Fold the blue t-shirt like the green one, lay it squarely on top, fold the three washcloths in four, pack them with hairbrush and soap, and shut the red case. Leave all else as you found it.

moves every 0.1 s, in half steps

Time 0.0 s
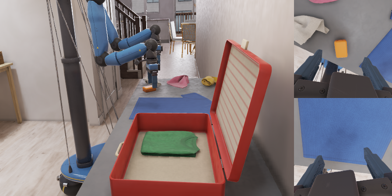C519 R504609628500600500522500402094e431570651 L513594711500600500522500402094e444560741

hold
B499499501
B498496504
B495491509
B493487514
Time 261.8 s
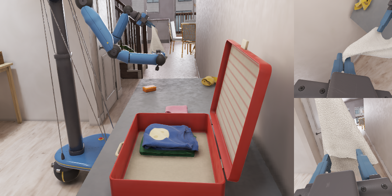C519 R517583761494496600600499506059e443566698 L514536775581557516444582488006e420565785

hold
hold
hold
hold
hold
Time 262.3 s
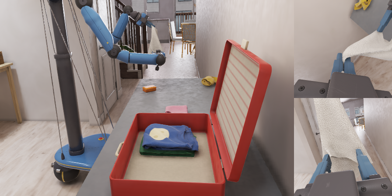C519 R517583761494496600600499506059e443566698 L514536775581557516444582488006e420565785

hold
hold
hold
hold
hold
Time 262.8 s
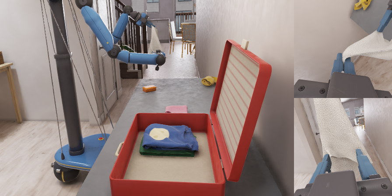C519 R517583761494496600600499506059e443566698 L514536775581557516444582488006e420565785

hold
hold
hold
hold
hold
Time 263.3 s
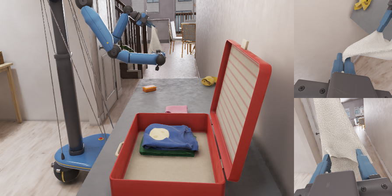C519 R517583761494496600600499506059e443566698 L514536775581557516444582488006e420565785

hold
hold
hold
hold
R494500499494500502500
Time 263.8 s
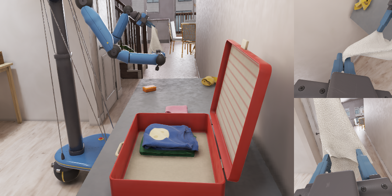C519 R517583761494496600600500506059e443566698 L514536775581557516444582488006e420565785

R488500501488500501500
R484496502483500500500
R480492503477500499500
R481492501477500499500
R484494502477500499500
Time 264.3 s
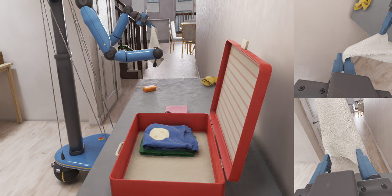C519 R512582762495515599600501505059e436569698 L513536775581557516444582488006e420565785

R488496504477500499500
R492498506476500498500 L500500500
R496498511476498498500
R496498515477498499500
R499498516482500499500
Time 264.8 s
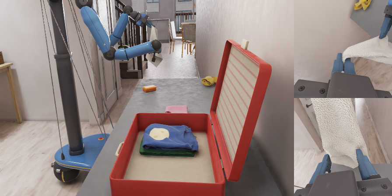C519 R511581764495537593600501506059e435570700 L514536775581557516444582488006e420565785

R501500512487500499500
R499500506493500500500
R498500501
hold
hold
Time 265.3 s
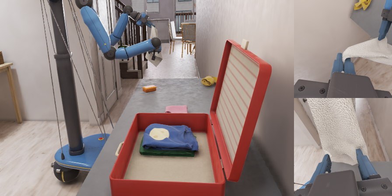C519 R511581766495541591600501505059e436569701 L514536775581557516444582488006e420565785

hold
hold
hold
hold
hold
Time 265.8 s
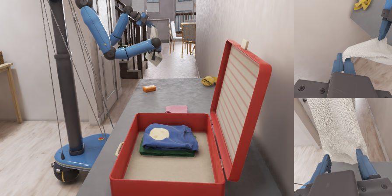C519 R511581766495541591600501505059e436569701 L514536775581557516444582488006e420565785

hold
hold
hold
R498494491500500500490 L500500500500504500500
R497488480502500499490 L500500500500508500500
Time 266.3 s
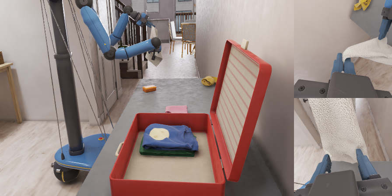C519 R511581764495541591600501505059e436569700 L514536775581557515444582490006e420565785

R496484468502500499490 L497498500500512500500
R496480464500498500490 L497498500500514500500
R497482470500498500490 L500500500500516500500
R497486480502500499490 L500500500500518500500
R496492488 L500498500500520500500
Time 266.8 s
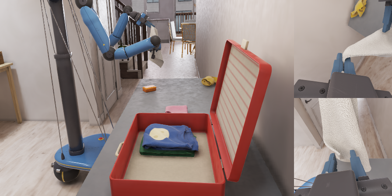C519 R510577756495540591600500506033e435570698 L513536775582557502443582498006e419566788

R494494495500500500497 L500498500500524500500
R490496497 L500500500500524500500
R488496497 L500500500500524500500
R484498499 L498498501500524500500
R483498500 L498498501500524500500
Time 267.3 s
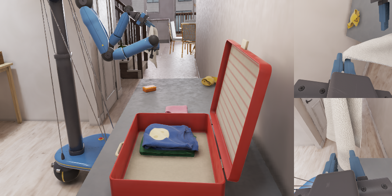C519 R507576756495540591600500506030e433571697 L514536775580557483444582511006e420567793

R486498501 L498500501500520500500
R490498500500500500503 L500500500500514500500
hold
R497500500
hold
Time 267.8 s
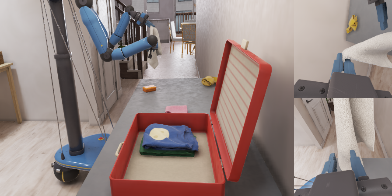C519 R505575756495540591600500506033e431571697 L514536775579557476445582516006e420567796

hold
hold
hold
hold
hold
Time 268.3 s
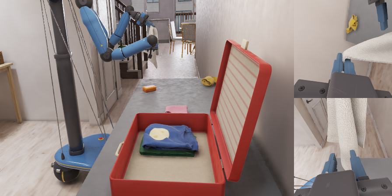C519 R505575756495540591600500506033e430571697 L514536775579557477445582516006e420567795

hold
hold
hold
hold
hold
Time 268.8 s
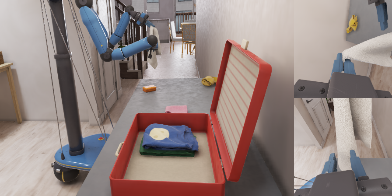C519 R505575756495540591600500506033e430571697 L514536775579557477445582516006e420567795

hold
hold
hold
hold
hold
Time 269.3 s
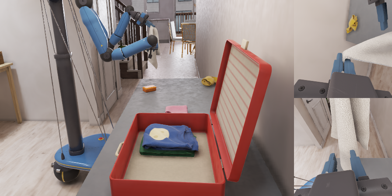C519 R505575756495540591600500506033e430571697 L514536775579557477445582516006e420567795

hold
hold
hold
hold
hold
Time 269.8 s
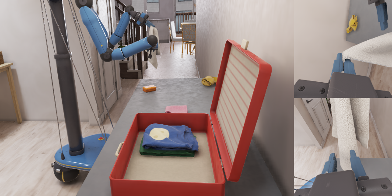C519 R505575756495540591600500506033e430571697 L514536775579557477445582516006e420567795

hold
hold
hold
hold
hold
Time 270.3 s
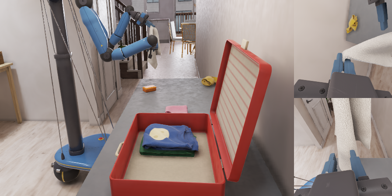C519 R505575756495540591600500506033e430571697 L514536775579557477445582516006e420567795

hold
hold
hold
hold
hold
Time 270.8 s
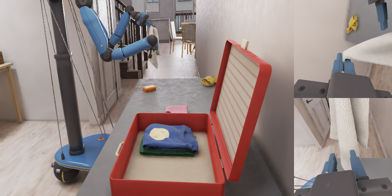C519 R505575756495540591600500506033e430571697 L514536775579557477445582516006e420567795

hold
hold
hold
hold
hold
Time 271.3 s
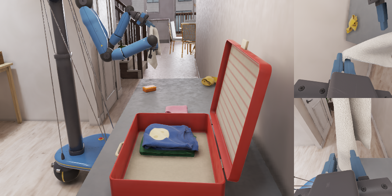C519 R505575756495540591600500506033e430571697 L514536775579557477445582516006e420567795

hold
hold
hold
hold
hold
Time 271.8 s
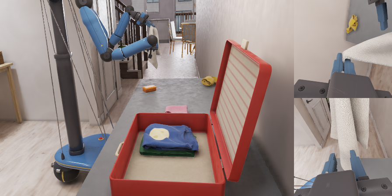C519 R505575756495540591600500506033e430571697 L514536775579557477445582516006e420567795

hold
hold
hold
hold
hold
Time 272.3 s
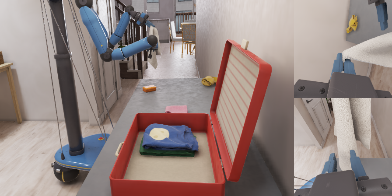C519 R505575756495540591600500506033e430571697 L514536775579557477445582516006e420567795

hold
hold
hold
hold
hold
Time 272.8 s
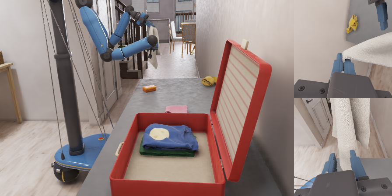C519 R505575756495540591600500506033e430571697 L514536775579557477445582516006e420567795

hold
hold
hold
hold
hold
hold
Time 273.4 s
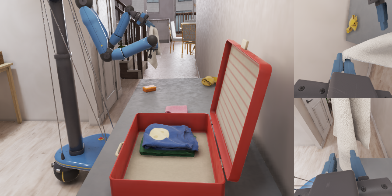C519 R505575756495540591600500506033e430571697 L514536775579557477445582516006e420567795

hold
hold
hold
hold
hold
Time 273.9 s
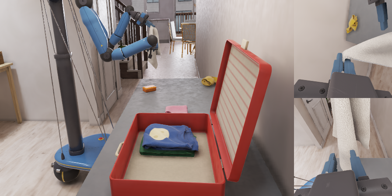C519 R505575756495540591600500506033e430571697 L514536775579557477445582516006e420567795

hold
hold
hold
R497500500500504500511 L500500500500496500500
R494500499502508499500 L503500500500492500500
R492498499502514499500 L504498499500488500500
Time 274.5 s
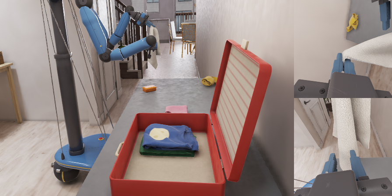C519 R504576756499540592600500501033e428572697 L514536775579557480444582514006e420567795

R489498496500520500500 L506498501500482500500
R489498496502522499500 L507498500500480500500
R489498498502520499500 L507498500500480500500
R490498500503520500500 L507500500500482500500
R492500499503520500500 L508500501500482500500
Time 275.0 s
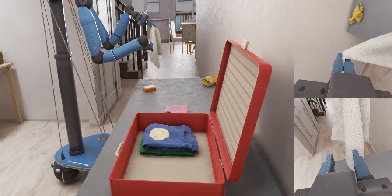C519 R501575755518539590598500481044e416575696 L516536775582557494443582503006e421566791

R492500499500520500500 L508500501500480500500
R493500500500520500500 L508500501500480500500
R494500499502522499500 L507500500500482500500
R496498498502522499500 L506498501500482500500
R496498498502520499500 L507498502500480500500
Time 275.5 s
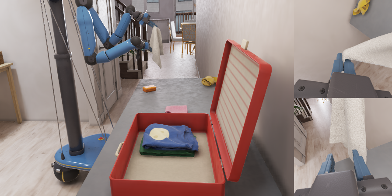C519 R500575755536538585592499462044e404576696 L519536776581557510443582493006e423564787

R497500500502520499500 L508498501500480500500
R500500500502520499500 L508500501500480500500
R500500500502520499500 L507500500500482500500
R500498503502520499500 L507500500500482500500
R499500506502520499500 L507500500500480500500
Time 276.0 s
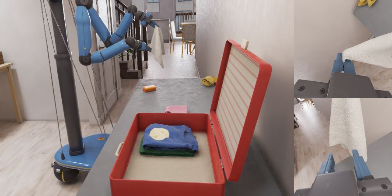C519 R500575755552536577583499444044e395575694 L521536776578557525445582482006e425562783

R502500506502522499500 L507498500500480500500
R500500507502522499500 L508498501500482500500
R500500507503520498500 L508500501500482500500
R502500509503520498500 L508500501500482500500
R503500510502520499500 L507498502500480500500
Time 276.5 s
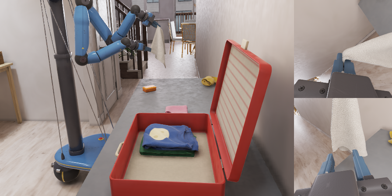C519 R500575757567534566570499429044e389575690 L523536776572557539449582473006e429559778

R502502513502520499500 L506498501499480498500
R502500513502520499500 L507500500500482500500
R502500513502520499500 L507500500500482500500
R503500510502516499500 L506498501500486500500
R503500508502512499500 L506498501500490500500
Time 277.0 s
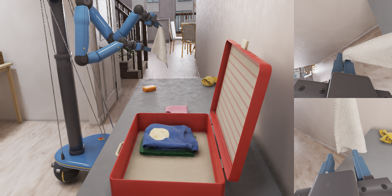C519 R501576760578532554557500418044e389574687 L525536776565557550455582465006e433555775

hold
R498498501500502500500
R500498500
hold
hold
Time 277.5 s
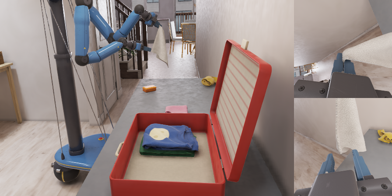C519 R501575761579532552555500417044e390575687 L525536776565557550455582464006e433554774

hold
hold
hold
hold
hold
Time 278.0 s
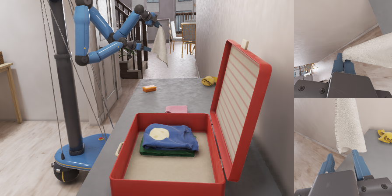C519 R501575761579532552555500417044e390575687 L525536776565557550455582464006e433554774

hold
hold
hold
hold
hold
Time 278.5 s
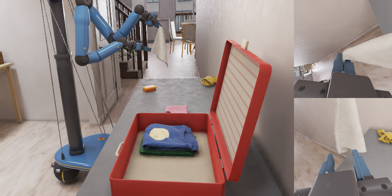C519 R501575761579532552555500417044e390575687 L525536776565557550455582464006e433554774

hold
hold
hold
hold
hold
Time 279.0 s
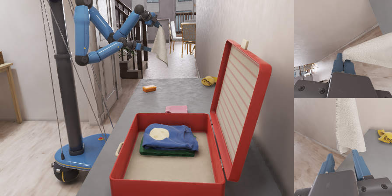C519 R501575761579532552555500417044e390575687 L525536776565557550455582464006e433554774

hold
hold
hold
hold
hold
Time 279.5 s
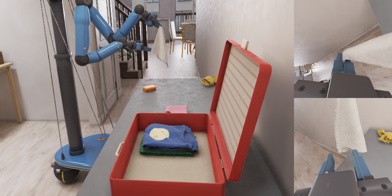C519 R501575761579532552555500417044e390575687 L525536776565557550455582464006e433554774

hold
hold
hold
hold
hold
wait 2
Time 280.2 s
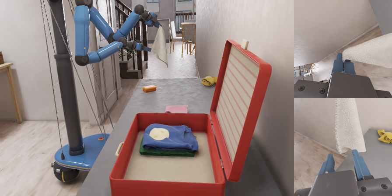C519 R501575761579532552555500417044e390575687 L525536776565557550455582464006e433554774

hold
hold
hold
hold
R504502505
R509504513
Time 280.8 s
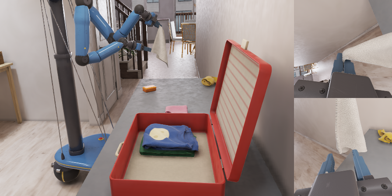C519 R502576762579532552555500417044e390575687 L525536776565557550455582464006e433554774

R516506518
R523508521
R525508524
R525510524
R525510521
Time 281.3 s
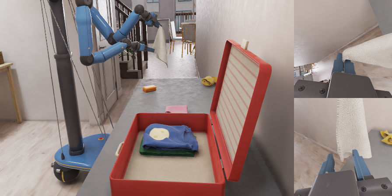C519 R509578768579532552555500417044e397576692 L526536776565557550455582464006e433554774

R524508519
R519508516
R514506509
R508502504
hold
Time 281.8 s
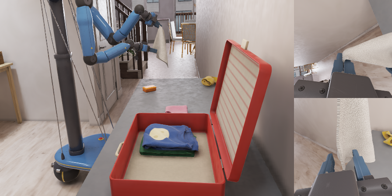C519 R513580771579532552555500417044e402576695 L526536776565557550455582464006e433554774

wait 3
R500500500500500500460
R500500500500500500460
R500500500500500500460
R498498501500500500463
hold
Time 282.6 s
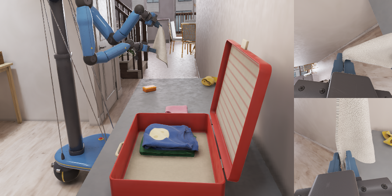C519 R513580771579532552555500417008e402576695 L526536776565557550455582464006e433554774

hold
hold
hold
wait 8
R504500495494498499500 L499502506498500501500
R508500491487494499500 L498506511498504504500
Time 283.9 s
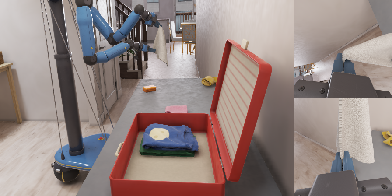C519 R513580770579533552556498417006e402576695 L525536776564558550455582464006e433554774

R513498488481490501500 L499510518496506505500
R515496484477486502500 L499514526496508508500
R517496483474486502500 L499516526496510508500
R520498483473486500500 L501514524496508508500
R518496484473486500500 L499516523496508508500
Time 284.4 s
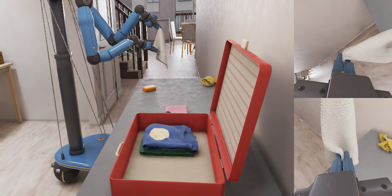C519 R518579766572545553565481427006e408576699 L525540783564564543447577465006e433556780

R517496483474488502500 L498518521496510508500
R518496484474488502500 L498518521496510508500
R517496485473486500500 L500518520496508508500
R517494485473486500500 L500520520496508508500
R516494488474486502500 L500520520496510508500
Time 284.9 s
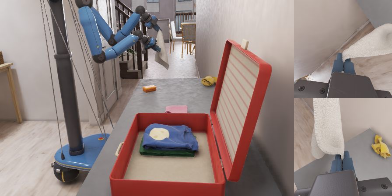C519 R522578762565559548574465443006e417574702 L525545789562570535438571468006e432558785

R516494488474486502500 L500520520496510508500
R516494488474488502500 L500520517496508508500
R516494488476488501500 L502522516498508507500
R517494490474486499500 L500524517498508507500
R516494491473486500500 L499524516496510508500
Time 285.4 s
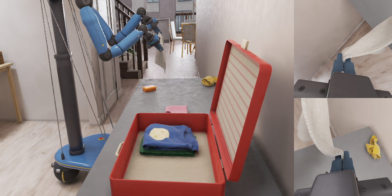C519 R527577758559570540581454463006e427572706 L526552794560575528430566471006e432560790

R516492491474486502500 L501524514497510510500
R516492491474486502500 L501526514497510510500
R514492489473488500500 L501528514496508508500
R514490489473486500500 L501530514496508508500
R516488491474486502500 L501528514496510508500
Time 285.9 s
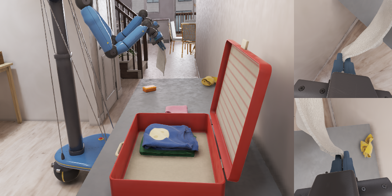C519 R532575756553580528585448487006e437568711 L526560798555581520423559475006e431561794

R516490491474488502500 L501530512496510508500
R514490492474486502500 L501532512496508508500
R514488492476486501500 L501532512496508508500
R514488492476488501500 L501532512498508507500
R511492494478490501500 L500528507498508507500
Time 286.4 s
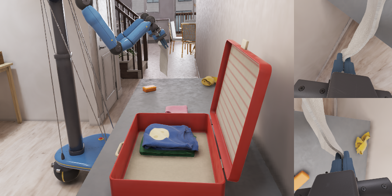C519 R536572753549586514585449510006e445563716 L527569801550586512417552480006e430561798

R508492497484492499500 L501518504498506504500
L500508503
hold
R499500498
hold
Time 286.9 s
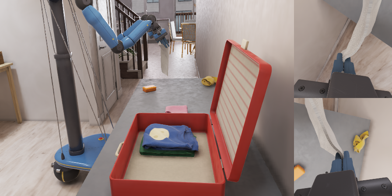C519 R537571753549586510585450517006e447561717 L527571802549586510415550482006e429562799

hold
hold
hold
hold
hold
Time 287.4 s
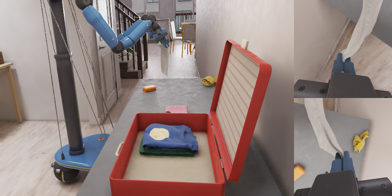C519 R537571753549586510585450517006e446561717 L527571802549586510415550482006e429562799

hold
hold
hold
hold
hold
